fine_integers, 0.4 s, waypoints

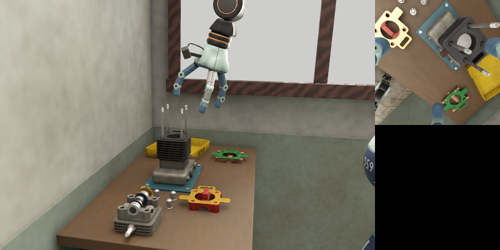R 512 -105 250, 29 -3 -96, 12 -99 7, 122, tips 0 -69 147, 59 34 147, -60 35 147. Base. Camera 520 792 411, 2 -97 -25, -100 -3 1
51220,-10489,24978,30489,2040,4456,12169,0,-6913,14686,5917,3399,14670,-5988,3465,14657,0,0,0

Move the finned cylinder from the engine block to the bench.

58408,-18050,24886,31248,2646,-162,12214,0,-6929,14682,5948,3407,14664,-6015,3482,14652,6,-1,0
